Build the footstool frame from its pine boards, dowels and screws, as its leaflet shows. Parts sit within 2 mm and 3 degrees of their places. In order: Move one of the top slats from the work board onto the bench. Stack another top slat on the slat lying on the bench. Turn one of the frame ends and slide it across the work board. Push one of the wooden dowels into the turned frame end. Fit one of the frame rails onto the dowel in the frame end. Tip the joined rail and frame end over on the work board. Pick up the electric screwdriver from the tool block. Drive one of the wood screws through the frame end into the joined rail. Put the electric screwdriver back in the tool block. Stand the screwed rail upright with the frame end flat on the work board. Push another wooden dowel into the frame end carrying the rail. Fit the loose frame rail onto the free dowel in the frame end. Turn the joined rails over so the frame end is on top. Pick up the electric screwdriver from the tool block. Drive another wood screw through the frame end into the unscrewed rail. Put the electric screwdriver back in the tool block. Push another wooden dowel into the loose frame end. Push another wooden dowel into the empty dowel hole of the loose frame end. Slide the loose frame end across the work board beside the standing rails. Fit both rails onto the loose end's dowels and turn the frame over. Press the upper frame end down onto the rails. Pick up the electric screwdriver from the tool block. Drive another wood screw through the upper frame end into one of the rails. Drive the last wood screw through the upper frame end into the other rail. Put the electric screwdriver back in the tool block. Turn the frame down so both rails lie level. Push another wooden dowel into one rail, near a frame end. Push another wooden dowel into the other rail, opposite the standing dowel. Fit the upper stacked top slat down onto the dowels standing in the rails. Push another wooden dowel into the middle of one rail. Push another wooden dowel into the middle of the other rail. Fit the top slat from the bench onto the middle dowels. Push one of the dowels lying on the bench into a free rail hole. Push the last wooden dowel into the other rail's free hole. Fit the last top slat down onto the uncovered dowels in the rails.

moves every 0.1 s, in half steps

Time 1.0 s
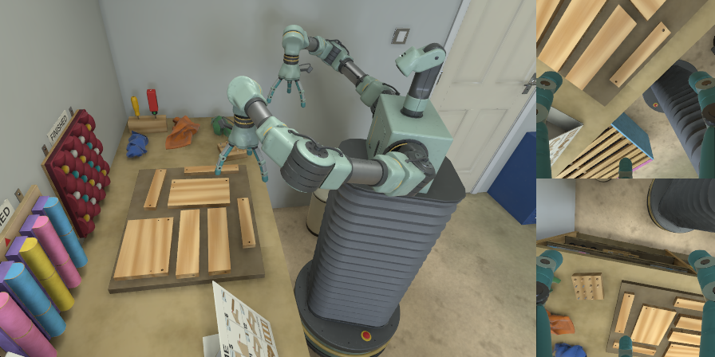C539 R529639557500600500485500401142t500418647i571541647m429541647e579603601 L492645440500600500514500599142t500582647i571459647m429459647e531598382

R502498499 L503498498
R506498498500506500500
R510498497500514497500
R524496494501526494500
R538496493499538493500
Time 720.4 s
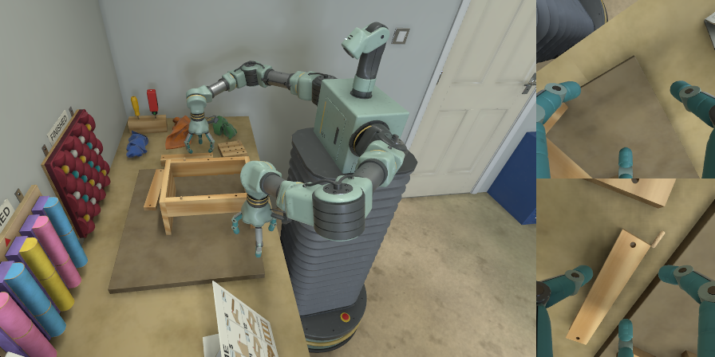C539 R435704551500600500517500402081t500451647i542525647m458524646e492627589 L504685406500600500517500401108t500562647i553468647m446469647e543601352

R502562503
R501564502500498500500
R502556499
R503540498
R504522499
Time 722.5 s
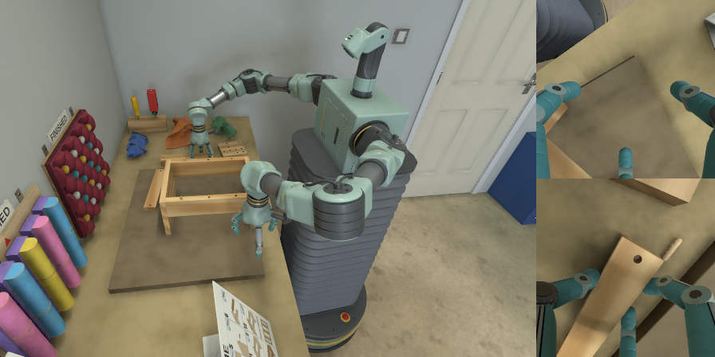C539 R435718551500600500519500402047t500460647i523516645m478516645e492634587 L504685406500600500517500401108t500562647i553468647m446469647e543601352

Rt500523493i485488491m515489491
R502498499501500502500t500533487i471482481m529482481
R503498498504500502500t500533487i472481481m528481481
Rt500536485i480480486m519480486
R502498496504500502500i488481490m511481490
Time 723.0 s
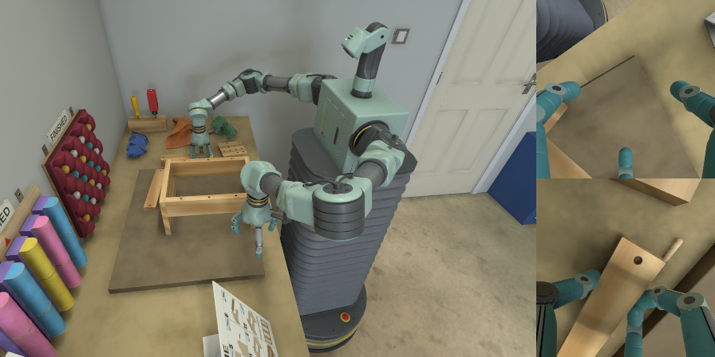C539 R435718551500600502519502402033t500462647i506517639m494517639e491634586 L504685406500600500517500401108t500562647i553468647m446469647e543601352

R502498496503500500500m511481490
R502498496503500500500
R503498498503500500500
hold
hold
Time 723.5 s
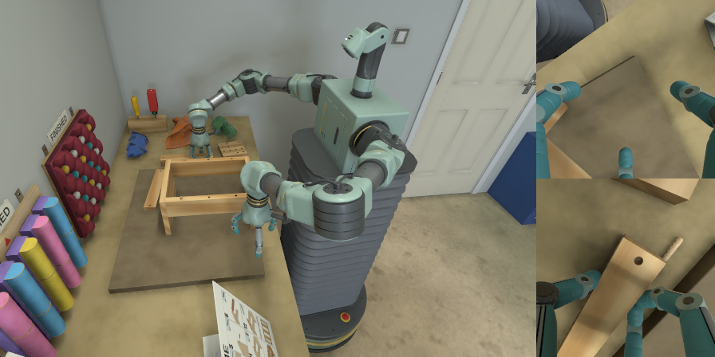C539 R435718551499600504519504402033t500462647i506517639m493517639e491634586 L504685406500600500517500401108t500562647i553468647m446469647e543601352

hold
R503482500 L501496502504508505500t500492500i493505500m507504500
R503466500 L501490504509516508500t500488500i490507500m510506500
R503446500499500498500 L498480514516530518500i490506500m510506500
R505434496495502496500 L496470524521540524500t500493500i496503500m504502500
R508416491489502493500 L490460533525552532500t500505500
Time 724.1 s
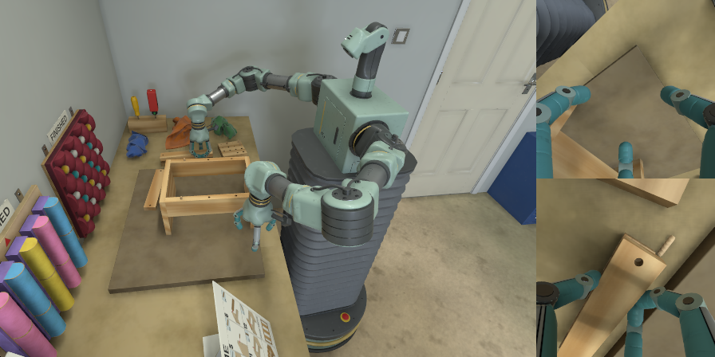C539 R435711551500600503518503402033t500462647i506517639m493517640e491631587 L503683408492599509501509400085t500550647i544475647m456474647e548602349

R512400486481504489500 L486452541525556536500t500499500i489507499m511506499
R519384475475504484500 L481448548525558539500t500503500i498501500m502501500
R524376466471504479500e499448506 L479446552525558542500t500496500e532510483
R528372458470504478500i489480489m512480488 L478446553523558543500e524508489
R529370452470504478500 L478446553523558546500
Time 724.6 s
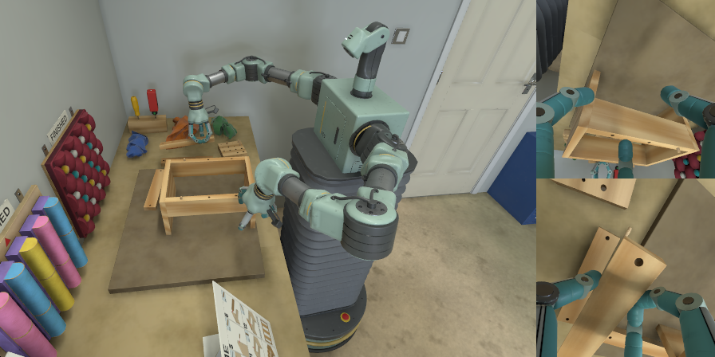C539 R439687545512598485515483402033t500462647i506517639m493517640e492620590 L498672419473590534455520413081t500550647i541476647m458476647e557604345

R532374447469506476500 L476448554521556547500
R534376443468506475500 L476450554522554548500
R537382436465504471500 L473450556522552551500
R538386432464504470500 L471454558522548554500
R539392427464504467500 L470456559520544558500
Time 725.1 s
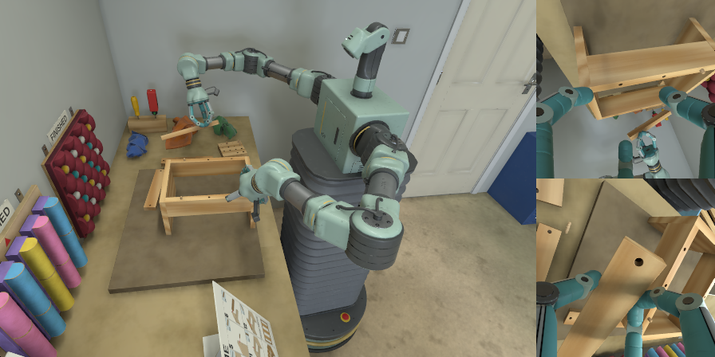C539 R447660531530587461505458410033t500462647i506517639m493517640e491613588 L491660432463570561419507442081t500549647i542476647m458475647e559609343

R540396421463506465500 L469460562519540561500
R541406413462506461500 L468462563520536565500e476544506
R543414406460506458500 L466468564522532567500e469550512
R544428397458506452500 L463474564520524571500
R543444396458506452500 L465484565517516571500
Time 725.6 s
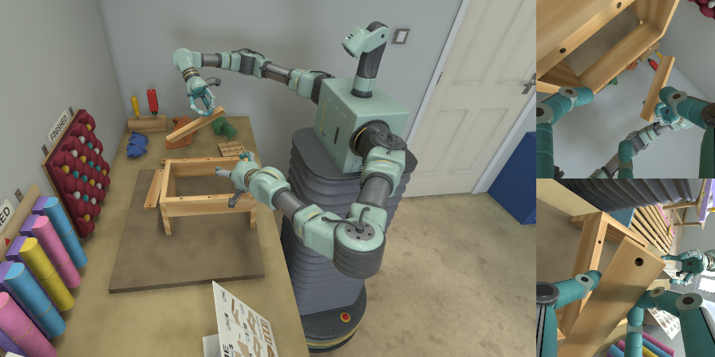C539 R455641513548564440487437424033t500462647i506517639m493517640e487615583 L484652445456542579410475464081t500549647i542476647m458475647e553619345

R536466409463504455500 L470490559514506560500
R528482425472504464500 L475496550510500548500
R523494442477504470500 L478502540508494539500
R523498444478504472500 L478504537507492538500
R521508443475504468500 L472508545506490541500
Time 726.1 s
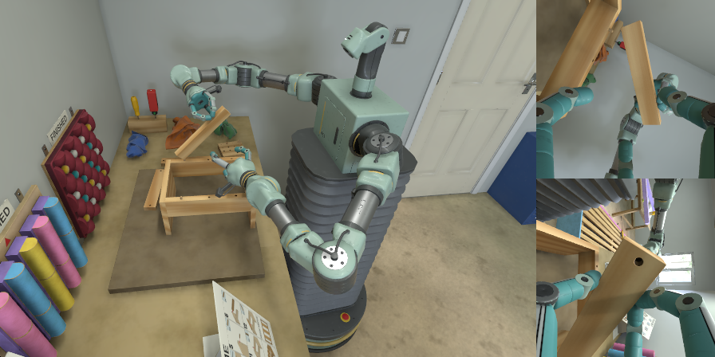C539 R462634494561528426462428442033t500462647i506517639m493517640e484626578 L476651457446514583428442463081t500549647i542476647m458475647e549645351

R520516441474504467500 L463512554505488542500
R514518453477504470500 L460510553503490533500e480616579
R508514471483502478500 L466506544e479576564
R504506489490502487500 L482498526
hold
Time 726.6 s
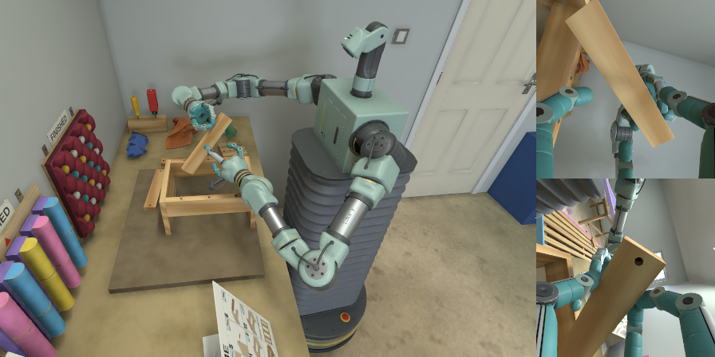C539 R464637485562504422447429454033t500462647i506517639m493517640e484637573 L468652467440500580443429458081t500549647i542476647m458475647e545666365

hold
R506496498 L504496499
hold
L500498503
L489498516499500498500
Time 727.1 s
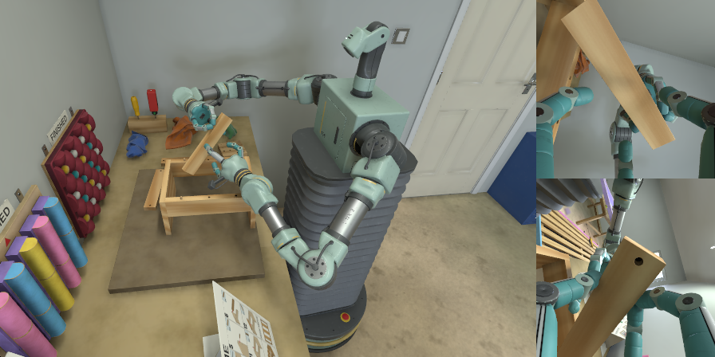C539 R465637484562503422446429454033t500462647i506517639m493517640e484637574 L468652467440500580443429458081t500549647i542476647m458475647e545667366

L479498529498500497500
L471498540496502495500
L469498545
L472498539
L480498530
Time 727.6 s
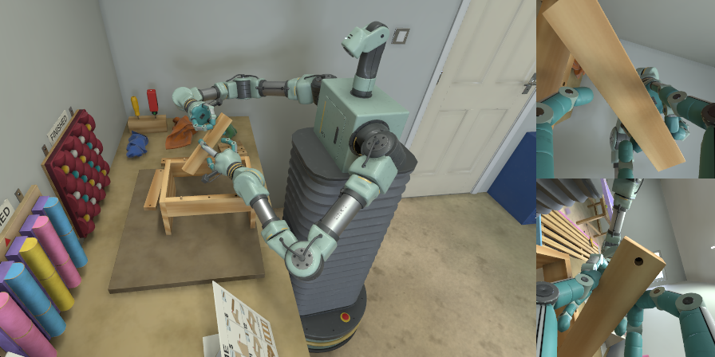C539 R464637485562503422446429454033t500462647i506517639m493517640e484637574 L462653475441503580441430459081t500549647i542476647m458475647e537667373

L491498517
hold
hold
hold
Ri490479489m513480487 Lt500496500i496502500m504502500
Lt500488500i490506500m510506500
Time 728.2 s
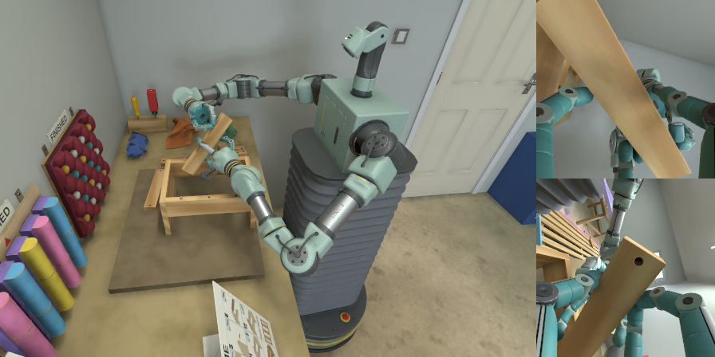C539 R465637485562503422446429454033t500462647i506517639m493517640e484637574 L460653478441503580441430459080t500549647i541476647m458476647e535668375

Lt500488500i490506500m510506500
Lt500497499i496502499m503502499
Lt500490498i487507497m513507497
Lt500482494i478513491m522513491
Lt500475492i471517487m529517487
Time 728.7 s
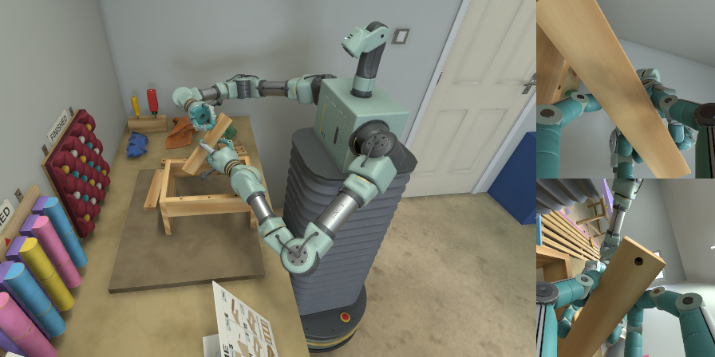C539 R465637485562503422446429454033t500462647i506517639m493517639e484637574 L460653478441503580441430459052t500539646i526482645m473482645e535668375

Lt500476492i479516490m520515490
Lt500477493i487514494m513513494
Lt500482496i500510500m500509500
Lt500486497i505507502m495507502
Lt500489498i508506502m492506502
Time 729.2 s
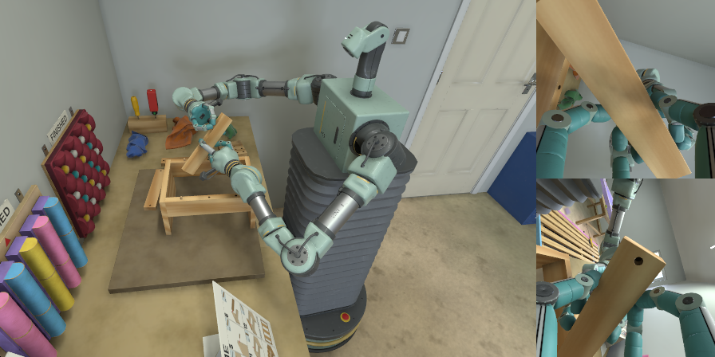C539 R465637485562503422446429455033t500462647i506517639m493517639e484637574 L460653478440503580441430459040t500539646i515483642m485483642e535668375

Lt500488497i507507501
L504498499500498500500t500480494i496512496m504512497
Lt500472490i484517489m516517489
L504498502501498502500
L504498502502498503500t500470489i484518489m516518489
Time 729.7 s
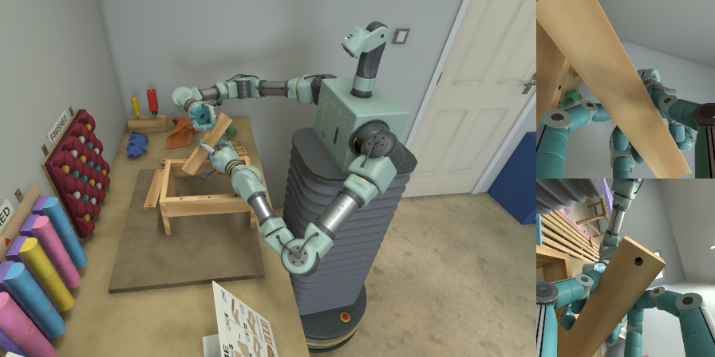C539 R464637485562503422446429455033t500462647i506517639m493517639e484637574 L460653478440503580442430459038t500539647i514484642m486484642e536669376

Lt500470490i489517492m511517492
L504498502501496502500i487516492m512515492e505520514
L504498502503498500500e504518512
L504498502503498500500
Li491516492m509516493
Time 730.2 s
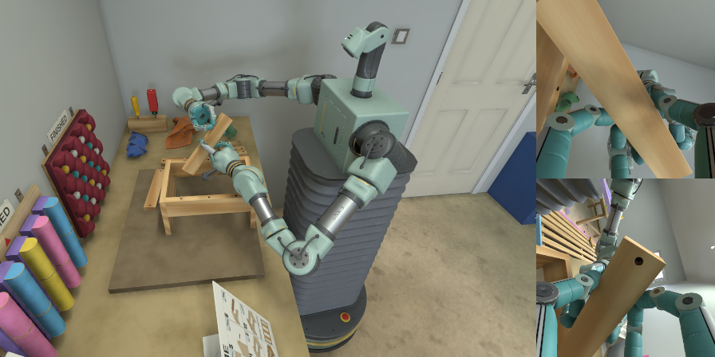C539 R465637485562503422446429454033t500462647i506517639m493517639e484637574 L460653478438501579443430456035t500539647i510484641m490484641e537673378

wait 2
Rt500527491i490487492m512488491 Li493517493
Rt500510498i497495498m504495498
Rt500499500i501500500m499500500
Rt500498500i502501500m498501500 Lm507517493
Rt500497499i503501500m497501500
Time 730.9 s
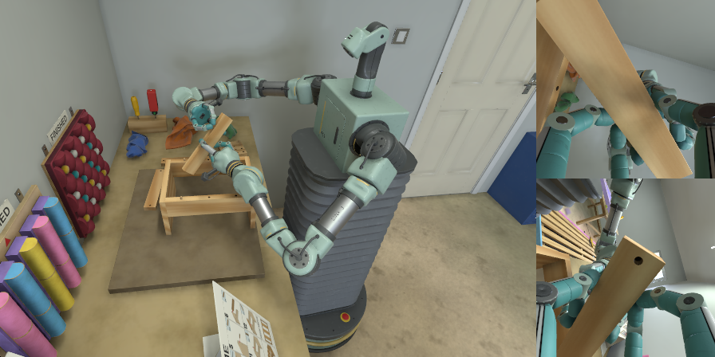C539 R464637485562503422446429454036t500459647i507518640m492518640e484637574 L460653478438501579443430456035t500539647i510484641m490484641e537673379

Rt500497499i504502500m496502500 Li491516492m509515493
Rt500489500i524508505m477507505
Rt500485500i529507506m472507506
Rt500490500i527505505m474505505
Rt500499500i517502503m484502503
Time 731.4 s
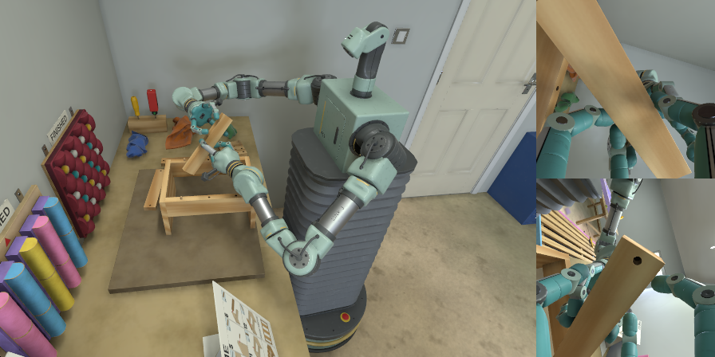C539 R464637485562503422446429455074t500446646i533524645m467524645e484637574 L460653478438501579443430456035t500538647i509484641m490483641e537673379

Rt500505500m491501501
Rt500505500i505500501
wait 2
Rm499500500
hold
R501498502
R489496516
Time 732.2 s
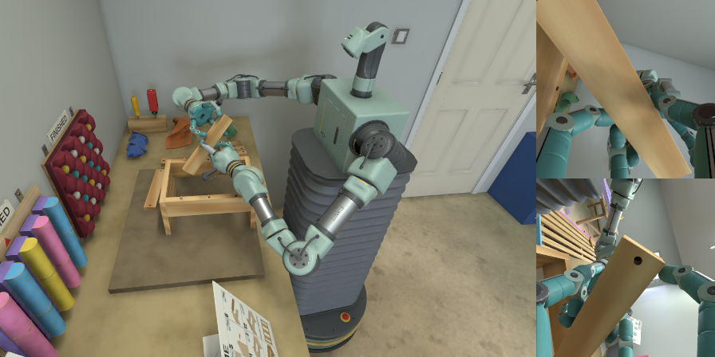C539 R464637485562503422446429455081t500451646i542524647m458525646e484637574 L460653478438501579443430456035t500538647i509484641m490483641e537673379

R476496534
R467494546
R467496546 L503498500
R479494529
R493496513
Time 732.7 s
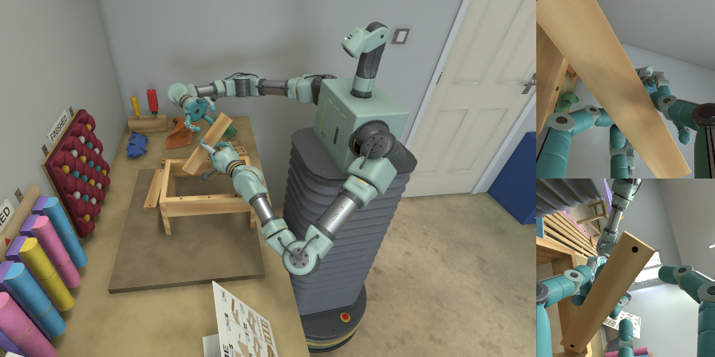C539 R458637493562503422446429455081t500451646i542524647m458525646e484635573 L460653478438501579443430456035t500538647i509484641m490483641e537674379

hold
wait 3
R505498496
hold
hold
hold
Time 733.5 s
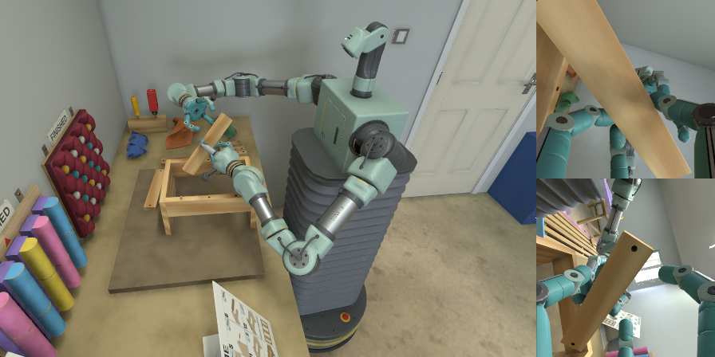C539 R458637493562503422446429455081t500451646i542524647m458525646e484635573 L460653478438501579443430456035t500538647i509484641m490483641e537674379

R503498500503498508500t500504500i496498500m504498500 L506496495492502499500
R500500503508498517500t500505500i496497500m504497500 L509498493481502495500
R493504508515498529500t500505500m504497500 L515498486465504491500
R484508512521498537500t500505500i496497500m504497500 L517500482454506490500
R475516520527496548500t500505500i495498500m504498500 L513502475443504486500e448368456
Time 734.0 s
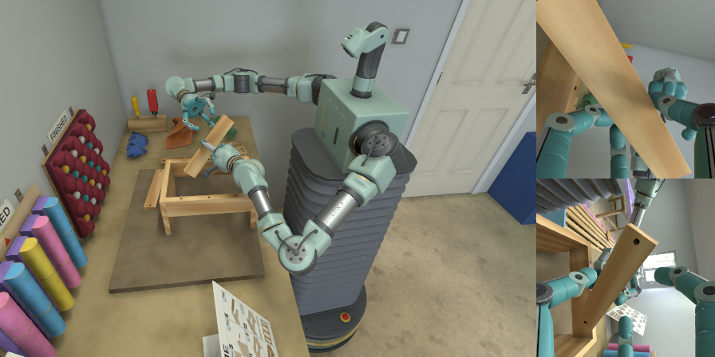C539 R455639495561521424459426447070t500457646i538521647m463521646e483631573 L462654476441520578439425473035t500538647i509483641m490483641e533664374

R467520523530494552500t500505500i495498500m504498500 L506506472437500481500
R462526527533490558500t500505500i495498500m504498500 L494508472435492472500
R460528531534488557500t500505500i495497500m504498500 L482510473436484466500
R460528531536484556500t500505500i495497500m504498500 L468510479441478460500
R460530531536484556500t500505500i495497500m504498500 L460510481447472455500
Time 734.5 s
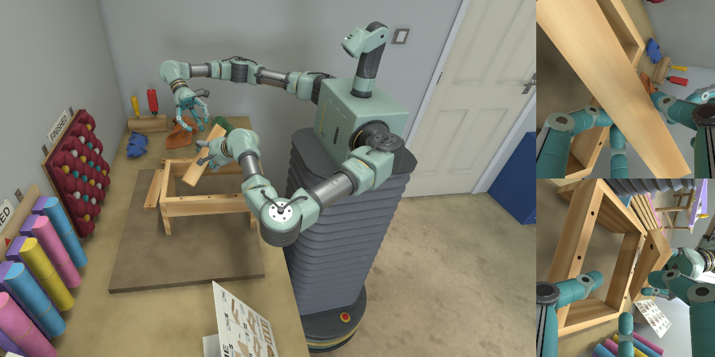C539 R446647502549562439496432427055t500464646i530518647m468519647e480618570 L458658470446566552423436500035t500538647i509483641m490483641e519633374

R459530529537482555500t500505500i495497500m504497500 L452510484455470452500
R459530529539480553500t500505500i495497500m504497500 L446510486458468449500
R461530528540478552500t500505500i495497500m504497500 L443512489462468448500
R462528527541478549500t500505500i495497500m504498500 L443514491467468447500
R466526524537478545500t500505500i495497500m504498500 L448516495472472451500
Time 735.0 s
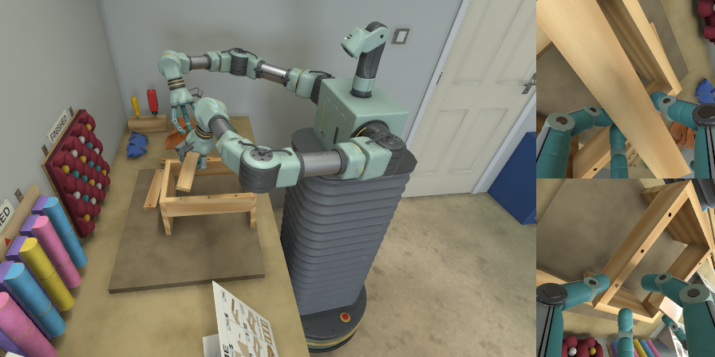C539 R435655510526591468531461413041t500472646i523514647m474515646e480608567 L446663466470594518405471493035t500538647i509483641m490483641e506612396

R470524520536480540500t500505500i495497500m504498500 L454516496474476454500
R475522517535480536500t500505500i495497500m504498500 L462516497478480462500
R481520515535482531500t500505500i495497500m504498500 L472518496480484468500
R486512511531484527500t500505500i495497500m504498500 L482522496486488478500
R492508506523488520500t500505500i495497500m504498500 L492528496491494489500
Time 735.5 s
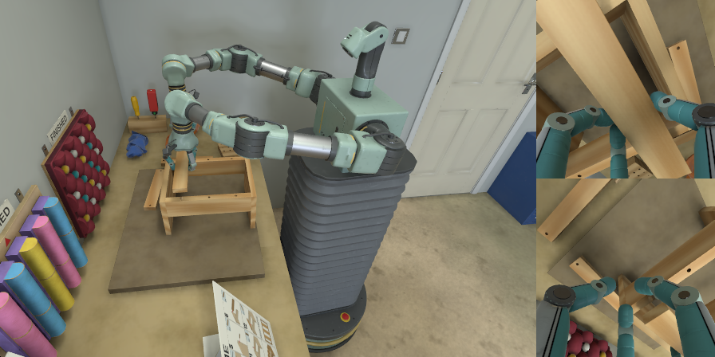C539 R429660514505600495549493413026t500480646i516510647m479512647e479604565 L439668466496600501401496483035t500538647i509483641m490483641e500608423

R498502501515492513500t500505500i495497499m504498500 L500528497
R502498499508496507500t500505500i495497499m504498500
Rt500505500i495497500m504497500
Rt500505500m504497500
Rt500505500i496497500m504497500
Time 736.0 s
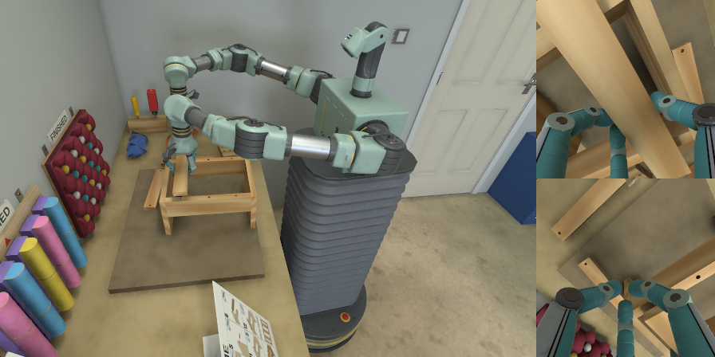C539 R428660515500600500552500414012t500487646i510506647m485509647e479603564 L439671466496600500402496483035t500538647i509483641m490483641e500610425

Rt500505500i495497500m504498500
Rt500505500i495497500m505498500
Rt500505500i495497500m505498500
Rt500505500m505497500 L505500496
Rm505497500 L506506495
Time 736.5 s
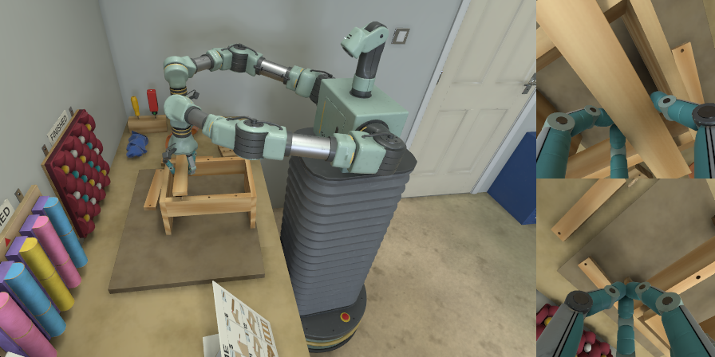C539 R428660515500600500552500414001t500493648i506504648m491506647e479603564 L439671466496600500402496483035t500538647i509483641m490483641e500610425

Rm505497500 L508514494498500501500
Rm505497499 L508516494
Rt500506497i493495496m505497497 L506514495
L505512496
L504512499
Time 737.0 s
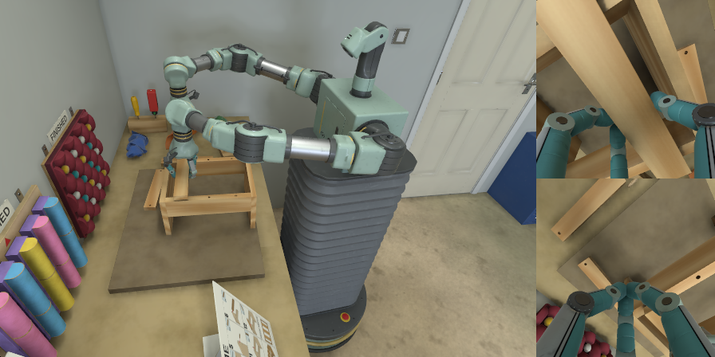C539 R428660515500600500552500414000t500494648i506504648m493504647e479603564 L439675465495600499402495483035t500538647i509483641m490483641e500612424

Rt500506497m505497497
Ri493495496
hold
hold
Rt500505497i494496496 L503498498500500500500
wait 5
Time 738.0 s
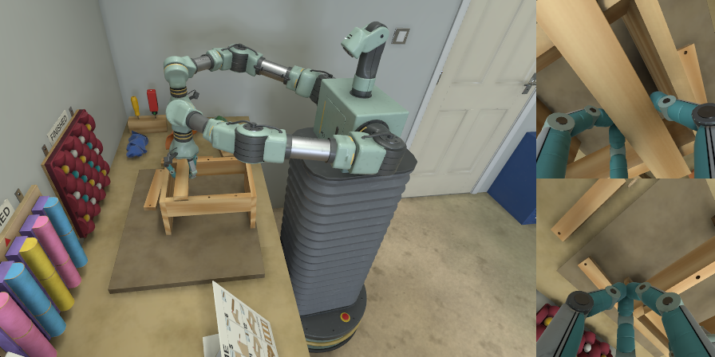C539 R428660515500600500552500414000t500494647i506504648m493504647e479603564 L439675465495600499402495483034t500538647i509483641m491483641e500612424

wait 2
Rt500504497i494497496 Lt500474491i490512493m509512493
R503498498 Lt500488497i496506497m504506497
Lt500501500i501500500m499500500
Rt500504498i495497497 Lt500502500i503500500m498500500
L506496498t500503500i504500501m496500501
Lt500504500i504499501m496499501
Lt500509500i519493504m481493504
Li526493505m474493505
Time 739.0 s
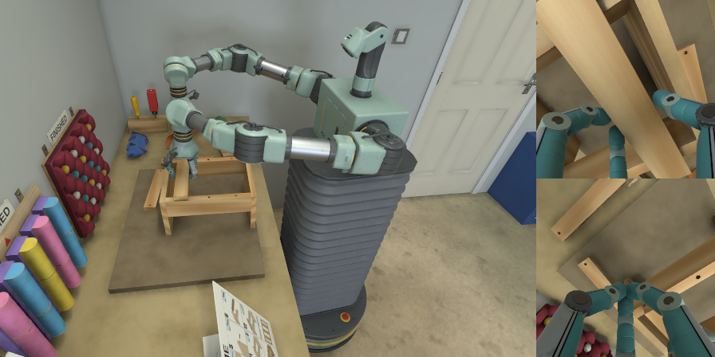C539 R428661515500600500552500414000t500493647i506504647m493504647e479603564 L439675465495600499402495483046t500544647i514480642m485480642e500612424

L504498499t500503500i522497504m478497504
Lt500497500i513501502m487501502
Lt500495500
hold
hold
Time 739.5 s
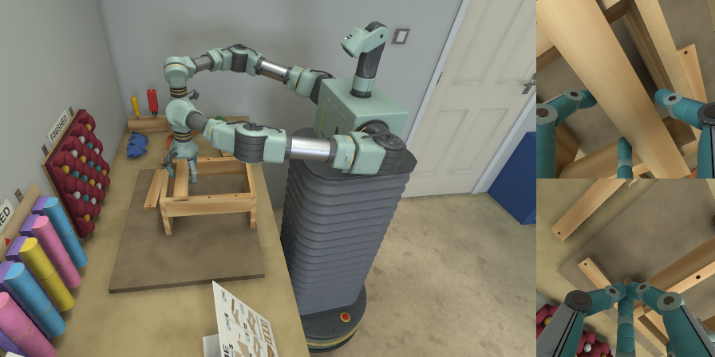C539 R428660515500600500552500414000t500493647i506504647m493504647e479603564 L439675465495600499402495483070t500544647i536478646m463478646e500612424

Rt500504498 L506488498
L505474496
L505460496
L503454498
L504464499
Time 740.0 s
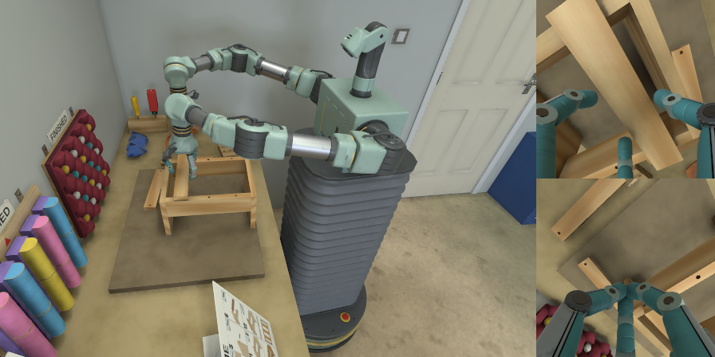C539 R428660515500600500552500414000t500493647i506504647m493504647e479603564 L439669465495600499402495483069t500543647i537478647m463478646e500609424

Ri495498497
L506492498
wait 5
L506498498
hold
hold
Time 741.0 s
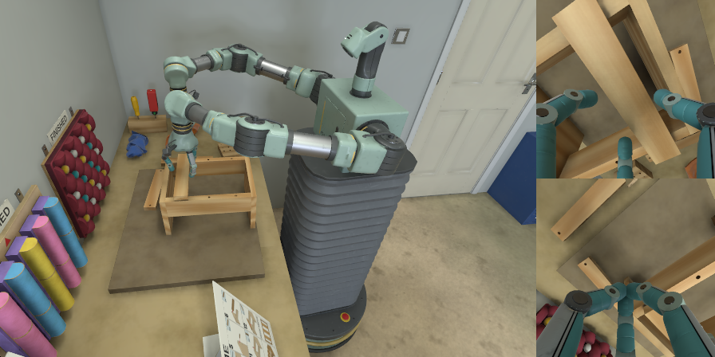C539 R428661515500600500552500414000t500493647i506505647m493504647e479603564 L439668465495600499402495483069t500543647i537478647m463478646e500607424

R505496494 L505498494502494499500t500498500i499501500m501501500
R506496485 L505496491502486499500t500495500i496503500m504503500
R507496477 L505492484502474499500t500495500
R508496468 L506490478502466499500t500495500i496503500m504503500
R509496463 L506486465502456499500t500494500i496503500m504502500
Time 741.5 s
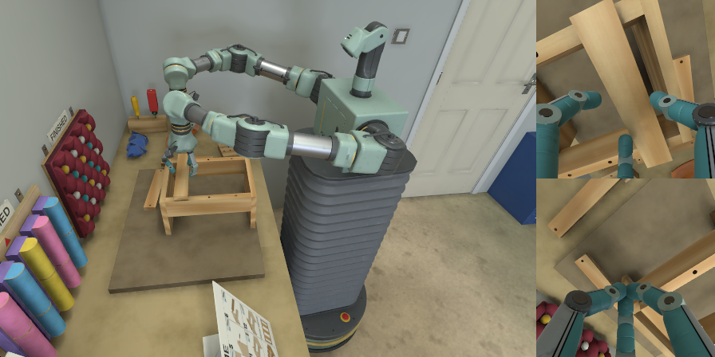C539 R429660511500600500552500414000t500493647i506505647m493504647e479603562 L440667462496600499405496468059t500538647i533481647m467481646e500607422

R511496456 L508486458503448498500t500494500i496503500m504502500
R514498449 L508484451503442498500t500494500i496502500m504502500
R514500443 L506484449503440498500t500494500i496502500m504502500
R513502442 L506484449502440499500t500494500i496502500m504502500
R511504443 L508486448500440497500t500494500i496502500m504502500
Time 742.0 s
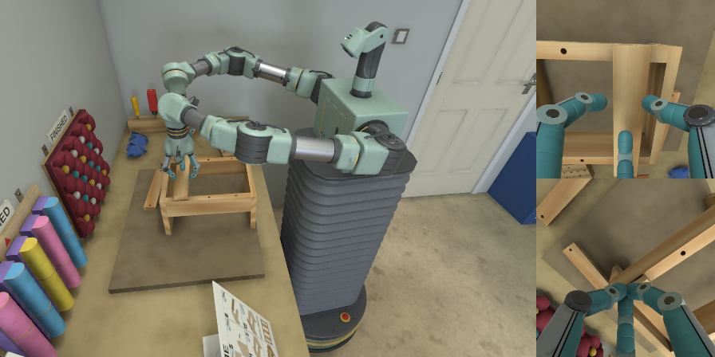C539 R431661499500600500552500414000t500493647i506505647m493504647e477603555 L440664452498600500428498430044t500528647i527484647m473484646e501606415

R511506449 L508488448500440497500t500494500i496502500m504503500
R511510456 L506492449500442497500t500494500i496502500m504503500
R510514464 L506496452502442499500t500494500i496502500m504503500
R508516474 L507502457502446499500t500494500i496503500m504502500
R507516482 L506508465502452499500t500494500i496503500m504502500
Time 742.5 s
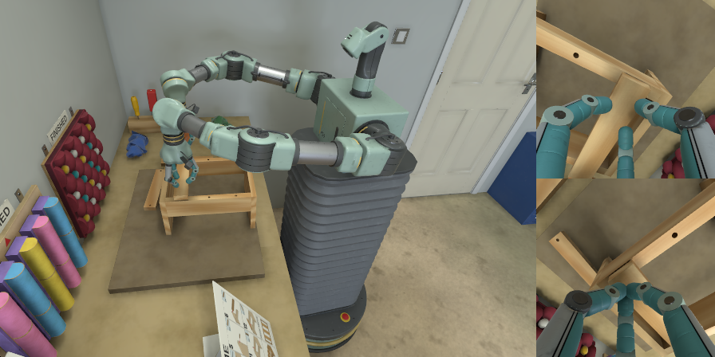C539 R432664491500600500552500414000t500493647i506505647m493504647e475605548 L441664442500600500465500406030t500519647i522488647m478488646e503606407

R505516491 L506512475500462497500t500494500i496503500m504502500
R505516496 L505518486499474498500t500494500i496502500m504502500
R503514500 L505520494500486500500t500494500i496502500m504502500
Lt500494500i496502500m504502500
Lt500494500i496502500m504502500
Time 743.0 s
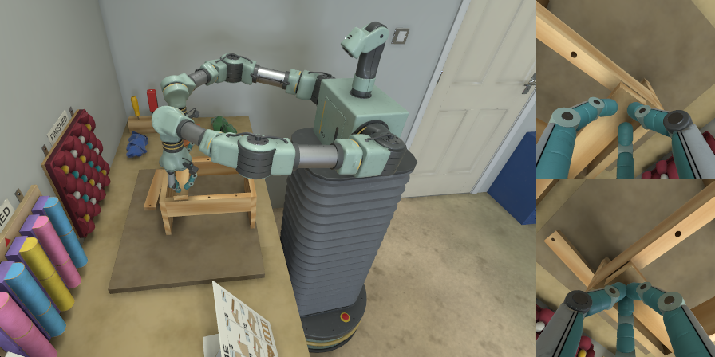C539 R432668490500600500552500414000t500493647i506505647m493504647e475607547 L441667439500600500480500402015t500510647i516491647m484490646e503609404

R504498499501500502500 L504498499500500500500t500494500i496502500m504502500
Lt500495500i495502500m504503500
Li495503500m504503500
Li495503500m504503500
Li495503500m504502500
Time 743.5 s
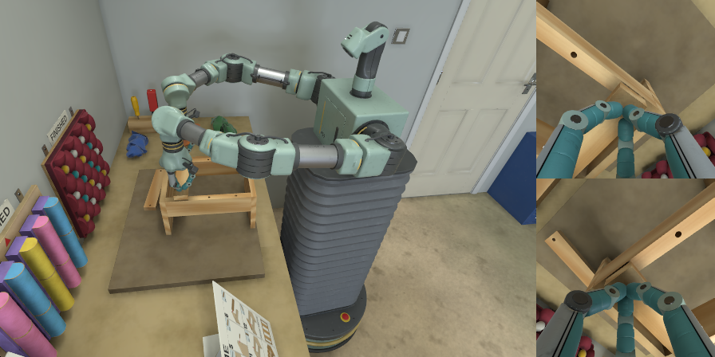C539 R432668490500600500552500414000t500493647i506505647m493504647e475607548 L441667439500600500480500402004t500505647i511494647m489494647e503609405

Li495503500m504502500
R503496498 L504498502i495503499m505503500
Lt500499499i495503499m505503500
Li495503499m506503499
Lt500495497i493504496m505503496
Lm505503496
hold
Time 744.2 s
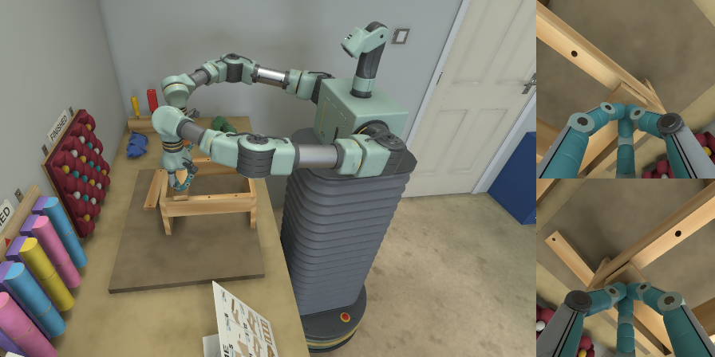C539 R432667490500600500552500414000t500493647i506505647m493504647e475607547 L441668440500600500480500402000t500506647i507496647m492496647e503609405

Lm505503497
L503498498
R504498502
R504502502 L502502496
R504508502 L503508498
R503514500 L503514498i494503497
R502516499 L504516499t500496498
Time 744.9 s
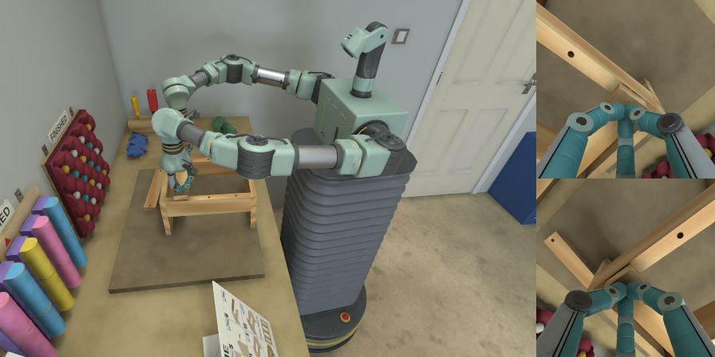C539 R432669491500600500552500414000t500493647i506505647m493504647e474608548 L441669439500600500480500402000t500506647i507496647m492496647e503610405

R502518499 L504516499m505502498
R504518499 L504516499
R503522500 L504522499t500491495i488507493m511506493
R503526500t500509495i488494493m511494493 L504526499t500481488i477513482m523513483
R502532499499500498500t500519489i477487483m522488484 L503528498t500474481i468519471m531518472
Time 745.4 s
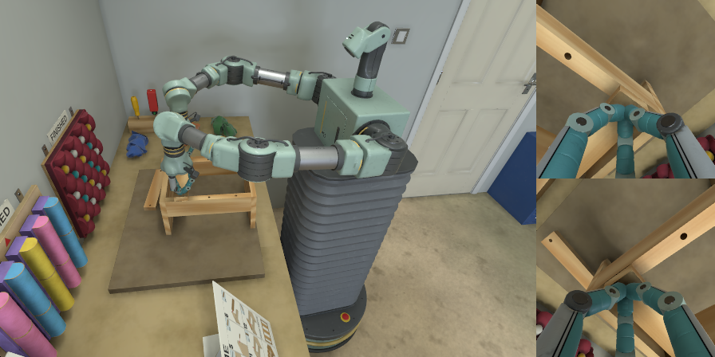C539 R433671491499600500552500414000t500494646i505504646m493503646e474610548 L441672439500600500480500402000t500504646i505496646m494496646e503612405

R502536499t500527481i468482471m531483472 L502532499t500474482
R500536500t500526482 L500532500
Ri469481472m530483473
Rm530483474
Rt500526483
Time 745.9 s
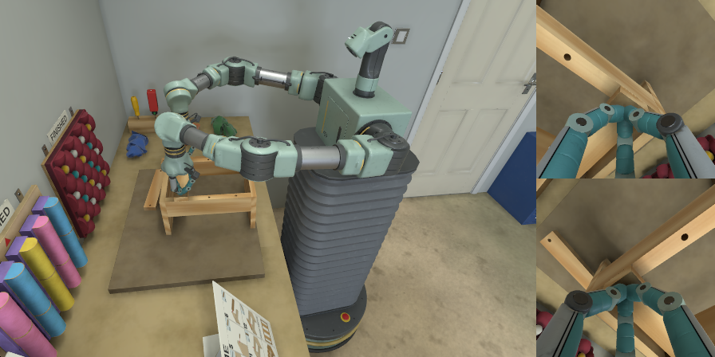C539 R433672491499600499552500414000t500495645i504504645m494503645e474611547 L441672439499600500480500402000t500504646i505495646m494496646e503613406

hold
hold
L500534500
L500536500
L500540500
L500542500
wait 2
R500516497t500525484i470481474m529483475 L500530500t500476483i470519473m529518474
R500498497t500516490i479486484m520488484 L500516500t500485490i479514484m520513484
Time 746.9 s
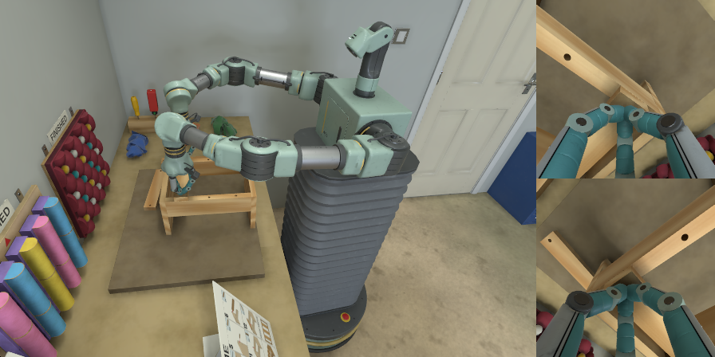C539 R433672491499600499552500414000t500495646i504504646m494503646e474611547 L441672439499600500480500402000t500504646i505496646m494496646e503613406

R502476499t500499498i497496496m504498496 L500500500t500502498i497503496m503503496
R504456505500502500500t500489501i509504501m493504501 L503484500t500512501i509497501m492496501
R511440524500506500500t500489501i510504501m492505501 L508466497t500512501i509496501m491496501
R524442550500508500500 L518448497
R536458586500512500500 L530444490i504497501
